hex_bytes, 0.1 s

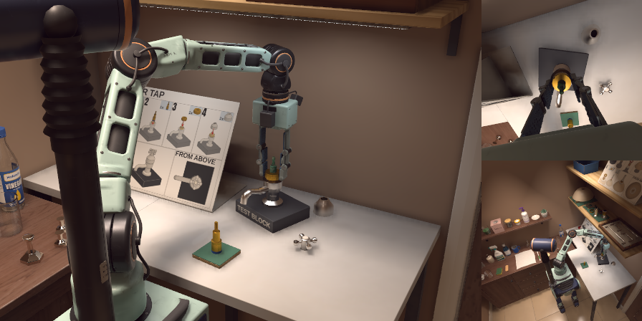R 84 557 1248, 0 100 0, 87 0 -49, 42. Base. Camera 689, 0 39 92, 100 0 0

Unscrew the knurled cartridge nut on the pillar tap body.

8008008008037FF563C40800800800
